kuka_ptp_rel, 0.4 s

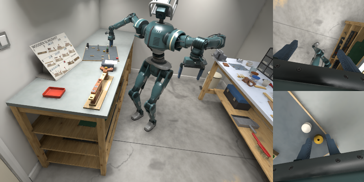R joints 72 122 -110 79 -71 58 10, 61 -712 31, 2 0 -100, -87 -50 -1, 39. L joints 9 107 -3 93 -73 96 -133, 353 535 268, -1 0 -100, 71 -71 -1, 110. Torso joints 426. Base. Camera 1158 855 690, -60 -55 -58, -73 68 10

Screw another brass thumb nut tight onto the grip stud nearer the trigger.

R: PTP_REL {A1 0.31, A2 -0.48, A3 -1.04, A4 -0.40, A5 0.25, A6 -0.75, A7 -0.17}
L: PTP_REL {A1 -0.07, A2 0.02, A3 0.06, A4 0.00, A5 0.01, A6 -0.01, A7 0.02}
